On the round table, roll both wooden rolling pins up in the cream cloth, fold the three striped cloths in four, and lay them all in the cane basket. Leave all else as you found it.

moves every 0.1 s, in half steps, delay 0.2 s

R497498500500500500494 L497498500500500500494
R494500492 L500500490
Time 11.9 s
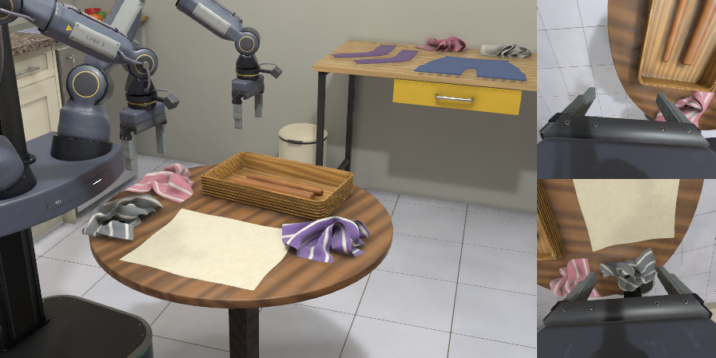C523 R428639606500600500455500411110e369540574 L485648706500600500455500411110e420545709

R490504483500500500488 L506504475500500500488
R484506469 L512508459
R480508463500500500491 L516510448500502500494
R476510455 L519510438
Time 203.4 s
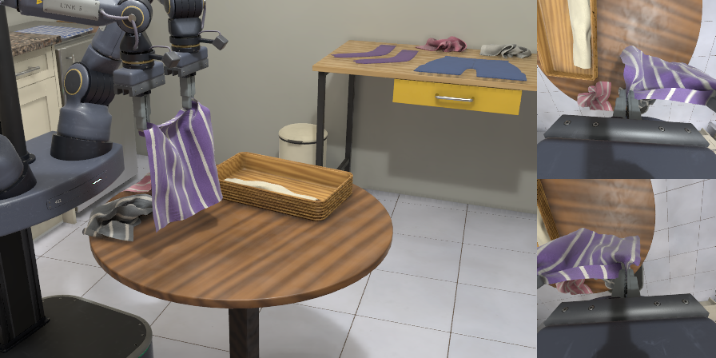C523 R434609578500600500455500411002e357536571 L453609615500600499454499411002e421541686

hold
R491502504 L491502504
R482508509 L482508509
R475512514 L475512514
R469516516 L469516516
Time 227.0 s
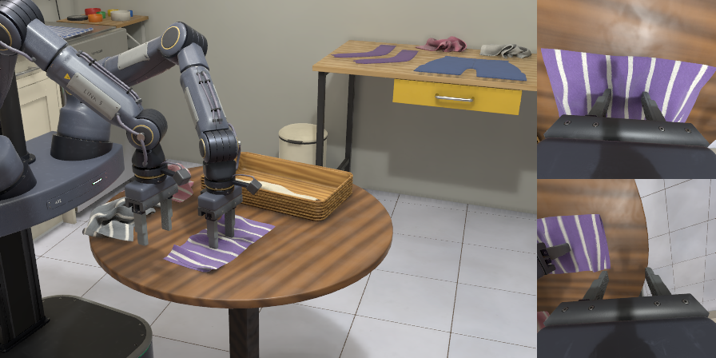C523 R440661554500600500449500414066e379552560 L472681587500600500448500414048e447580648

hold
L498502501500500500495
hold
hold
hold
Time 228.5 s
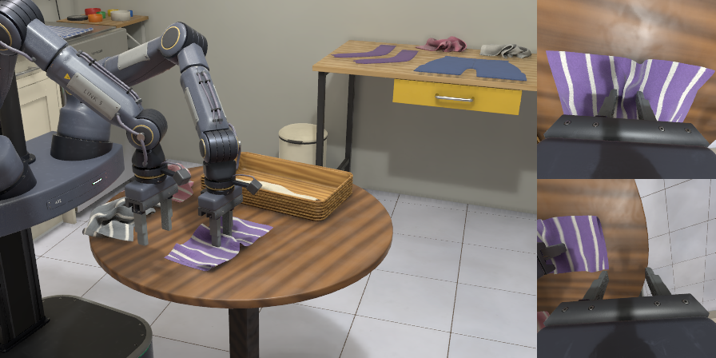C523 R440661554500600500449500414066e379552560 L472681587500600500448500414034e447580648

hold
hold
L498502501500500500495
hold
hold
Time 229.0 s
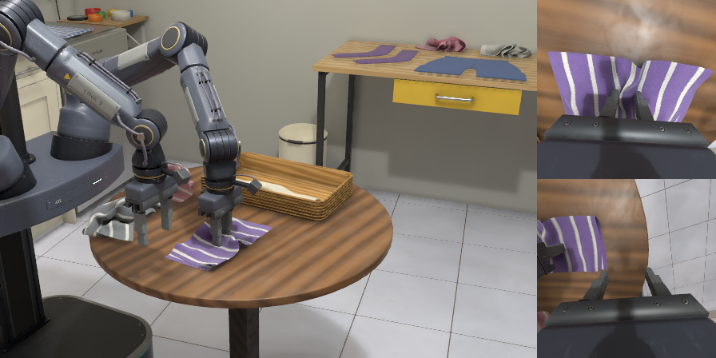C523 R440661554500600500449500414066e379552560 L472681587500600500448500414023e447580648

hold
L500502503500500500494
hold
hold
L498502501
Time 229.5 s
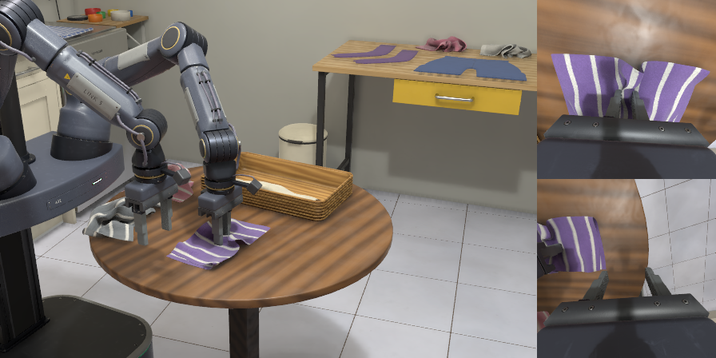C523 R440661554500600500449500414066e379552560 L472681587500600500448500415018e447580648

L498502501500500500495
hold
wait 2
L498502501500500500493
L498502501500500500493
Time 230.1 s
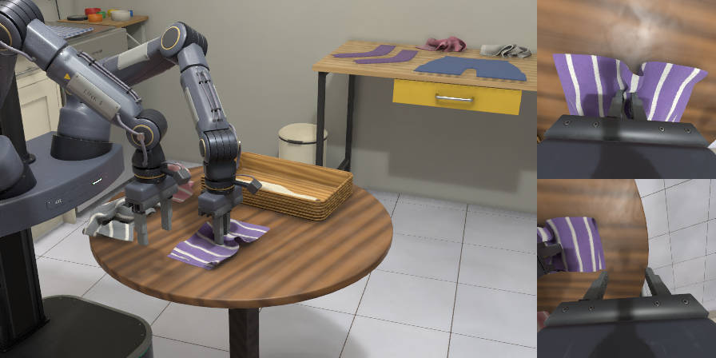C523 R440661554500600500449500414066e379552560 L472681587500600500448500415013e447580648

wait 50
L500496503
L500490503
L498480501500498500495
L497474500
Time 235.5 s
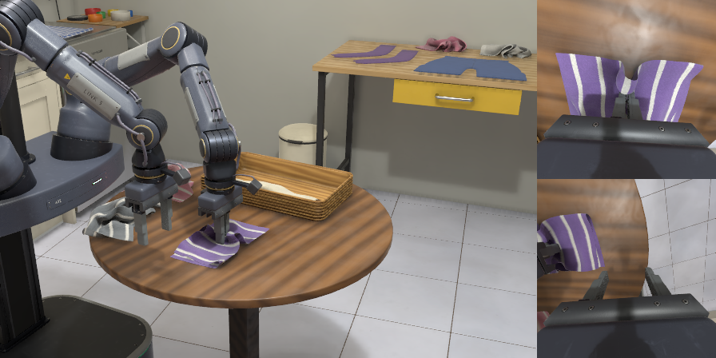C523 R440661554500600500449500414066e379552560 L472681587500600500448500415003e447580648

L498470501
L498468501
L498466501
L498466501e500490510
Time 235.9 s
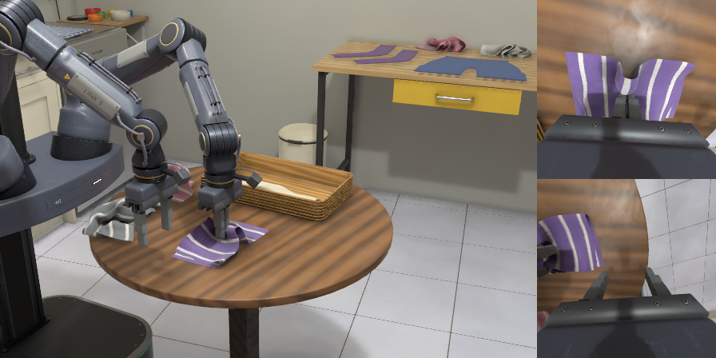C523 R440661554500600500449500414066e379552560 L472677587500600500449500414003e447578649

L498466501
L498468501
L498472501
L498474501
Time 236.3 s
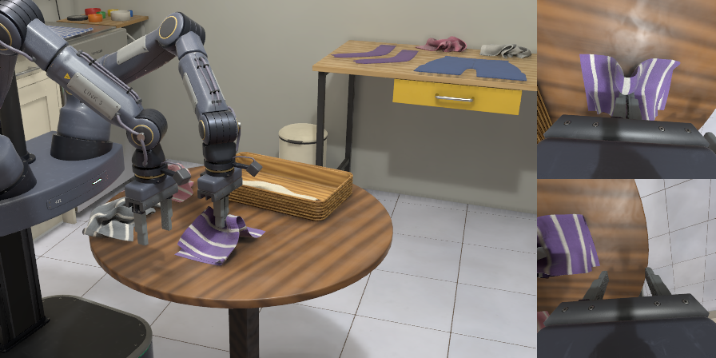C523 R440661554500600500449500414066e379552560 L472670587500600500449500414002e446574651

L498478501
L498484501
hold
hold
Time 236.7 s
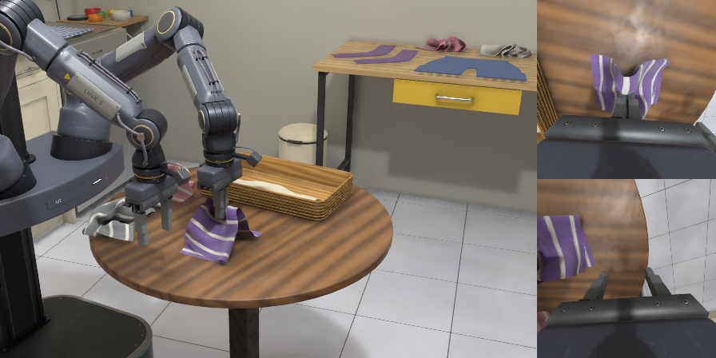C523 R440661554500600500449500414066e379552560 L472665587500600500449500414002e445572652

hold
hold
L498492501
L497484502
L498476504
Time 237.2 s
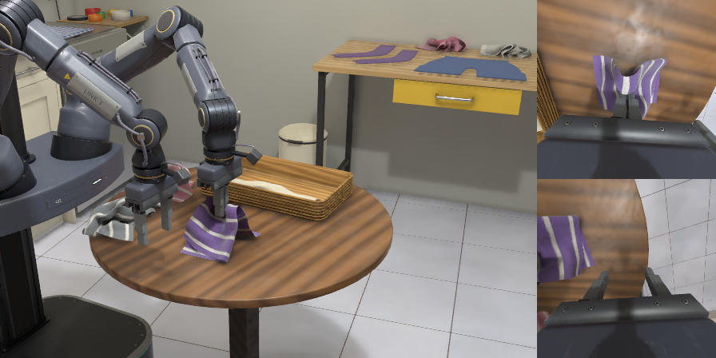C523 R440661554500600500449500414066e379552560 L472664587500600500449500414002e445571652

L498474504
L500470503
L498466504
L498464504
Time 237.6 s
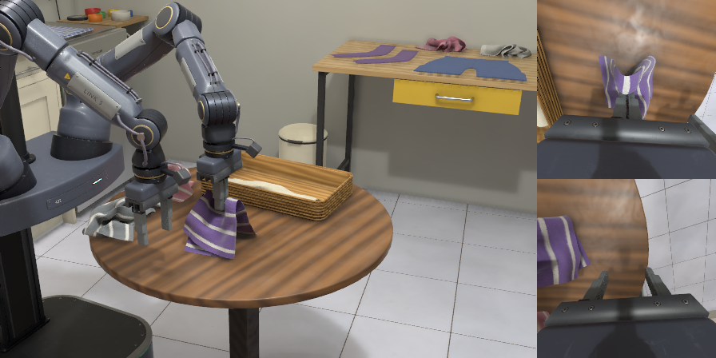C523 R440661555500600500449500414066e379552560 L472660587500600500449500414002e444569653

L498466504
L499466506
L499466506
L498468507
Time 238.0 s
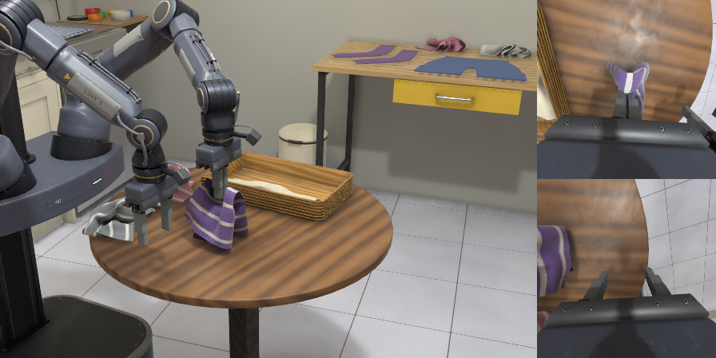C523 R440661554500600500449500414066e379552560 L472653588500600500449500414002e442566655

L498470507500502500500
L499474508500504500500
L498476511500508500500
L499474516500514500500
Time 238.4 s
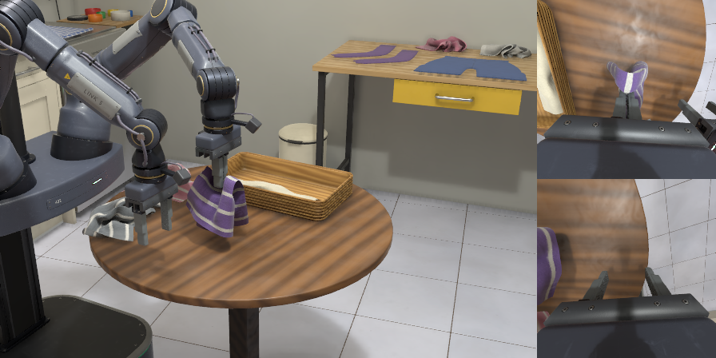C523 R440661554500600500449500414066e379552560 L472646589500600500448500415002e441563657

L499474518500522500500
L500476523500526500500
L498478524500528500500
L498478521500526500500
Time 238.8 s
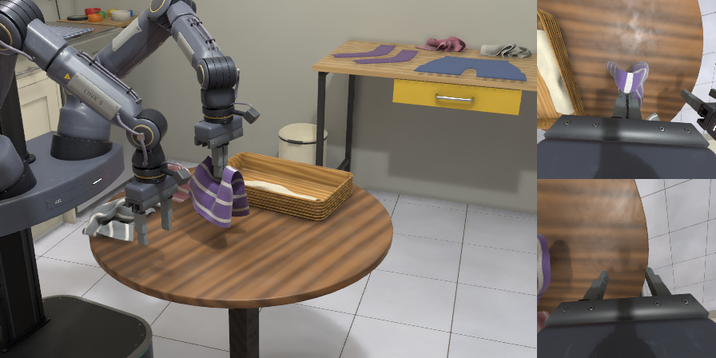C523 R440661554500600500449500414066e379552560 L472642592500600500438500421002e440561660

L499480518500524500500
L498486517500522500500e505500516
L498490514500518500500e505502514
L499492508e503502508
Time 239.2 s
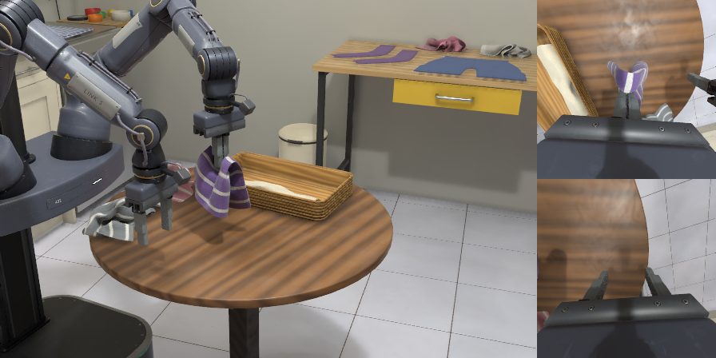C523 R440661555500600500449500414066e379552560 L472638596500600499425499434002e440559665

hold
hold
hold
hold
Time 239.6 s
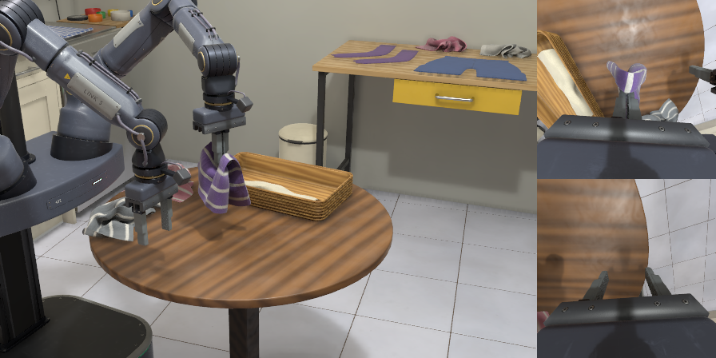C523 R440661555500600500449500414066e379552560 L472636597500600499421499438002e440559667

hold
hold
hold
hold
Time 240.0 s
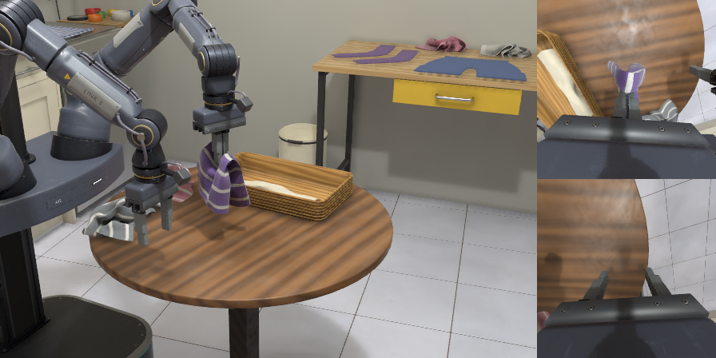C523 R440661555500600500449500414066e379552560 L472637597500600499421499438002e440559667

hold
hold
hold
hold
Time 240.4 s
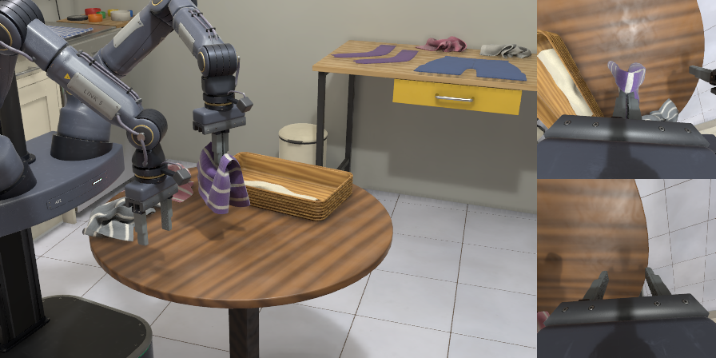C523 R440661555500600500449500414066e379552560 L472637597500600499421499438002e440559667

hold
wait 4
L511498512502506499500
L526498521504514495500
L537496530504518495500
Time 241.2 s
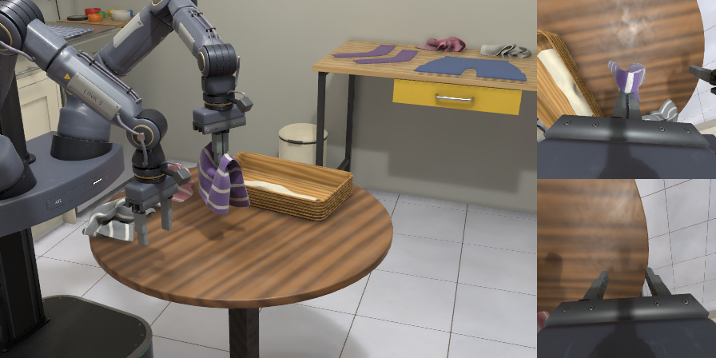C523 R440661555500600500449500414066e379552560 L472637597500600500421500438002e440559667

L542496536504520492500
L548496541504524492500
L554496545506526491500
L559494548504528489500
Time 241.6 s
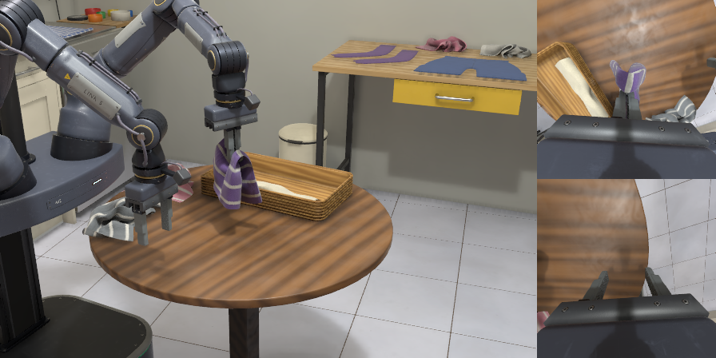C523 R440661555500600500449500414066e379552560 L480636604504600502414505449002e441559669

L560494547504530489500
L564494549503532488500
L567494550505532486500
L565494546503530488500
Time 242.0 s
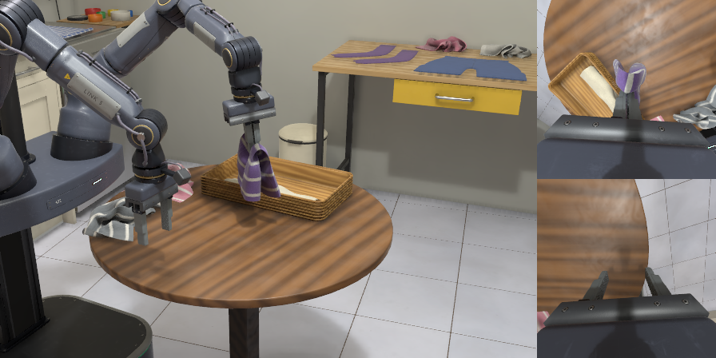C523 R440661555500600500449500414066e379552560 L493635613512599503406512469002e443559674

L566496545502530486500
L565496544502530486500e514514532
L563496540502530486500e513516530
L561496534499526486500
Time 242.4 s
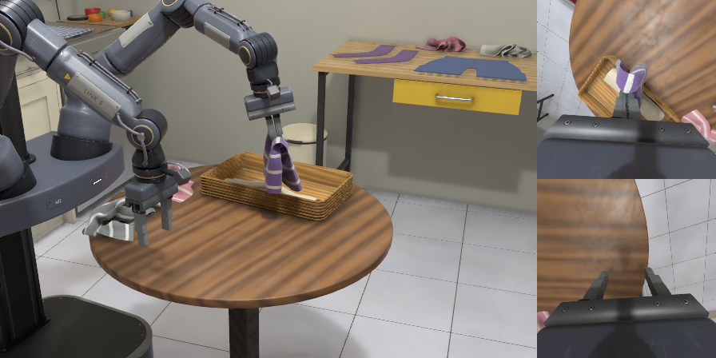C523 R440661555500600500449500414066e379552560 L507635623521598502403522490002e444561679

L557496530499524486500
L555496524499522486500
L554498519498522484500
L558500517497522482500
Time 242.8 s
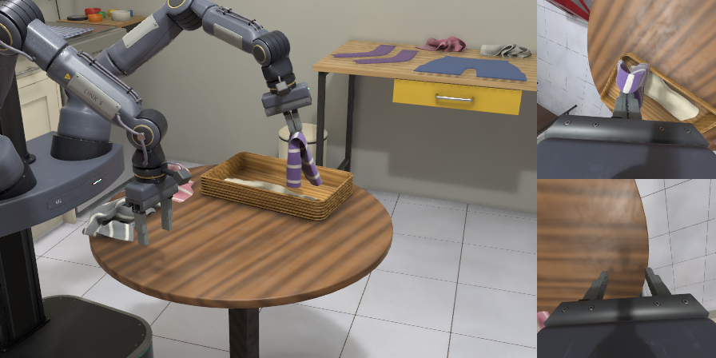C523 R440661555500600500449500414066e379552560 L519634629531595497405531508002e446563685

L561500514496524481500
L562502513496522481500
L561504512496520481500
L560504510494520479500
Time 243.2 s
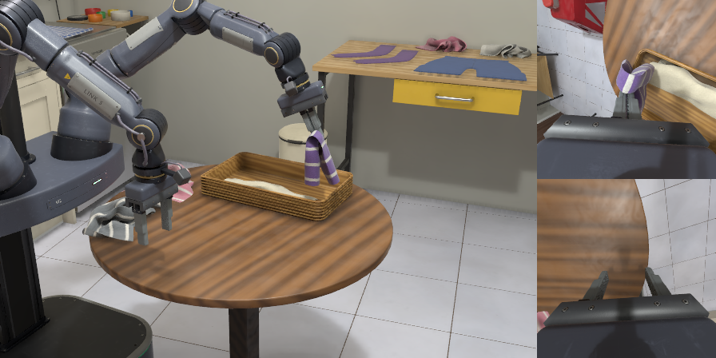C523 R440661555500600500449500414066e379552560 L532635633541591489412542522002e449567689

L558504507493520480500
L553506508493520480500
L549506506492518483500
L542506506494514485500
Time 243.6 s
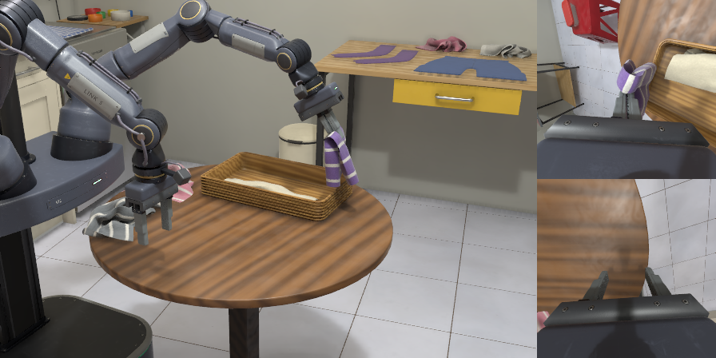C523 R440661555500600500449500414066e379552560 L545636635550584479422554532002e452572692

L535508504493510488500
L525510504496508491500
L514512502496506495500
L506512501
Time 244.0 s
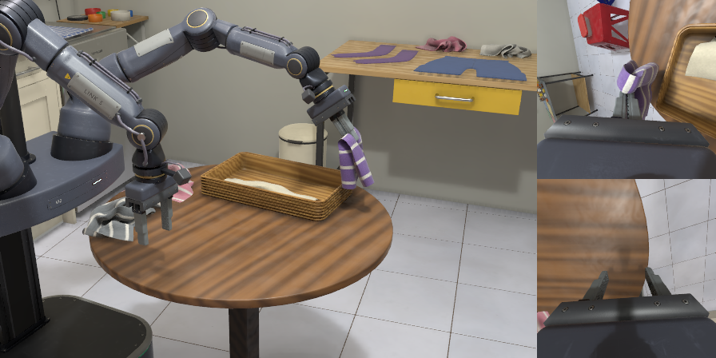C523 R440661555500600500449500414066e379552560 L553638636555578470431563536002e455579695

L500518500
L498524501
L498528501
L497530502
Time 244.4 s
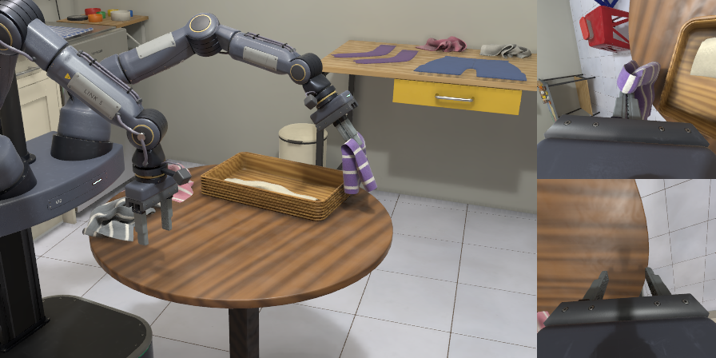C523 R440661555500600500449500414066e379552560 L555642636556577468433564537002e456582695

L497530502
L498530501
L497524500
L492520503
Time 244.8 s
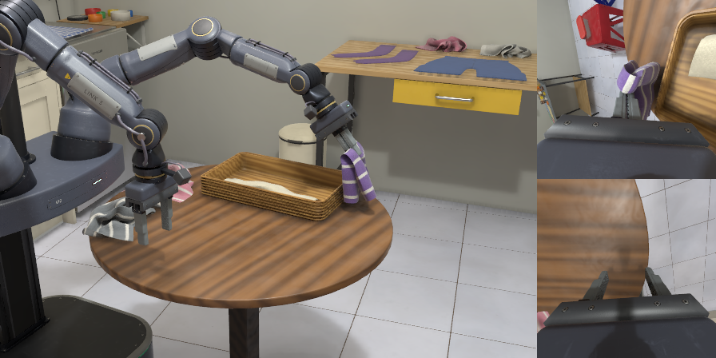C523 R440661555500600500449500414066e379552560 L555648636556577468433564537002e457585696

L485518506
L477516512e496496518
L469514516e492490523
L463512518e489484526
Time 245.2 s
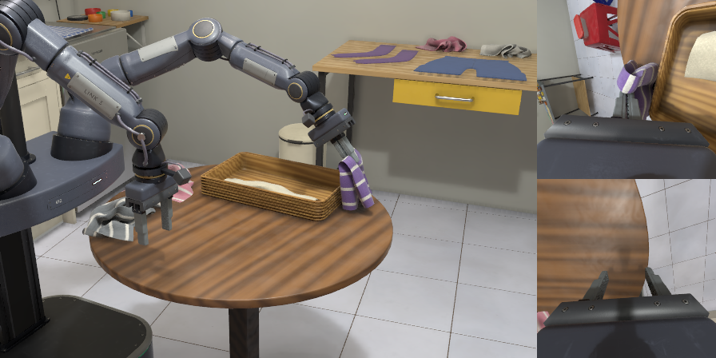C523 R440661555500600500449500414066e379552560 L554653637556577468433564537002e458586696

L460514517
L462514519
L463516518
L466516518
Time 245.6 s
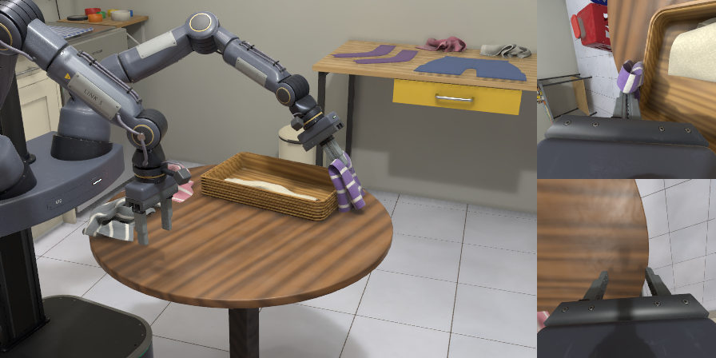C523 R440661555500600500449500414066e379552560 L547656641556577468433564537002e455582702

L468518517
L469518516
L471518514
L471520514
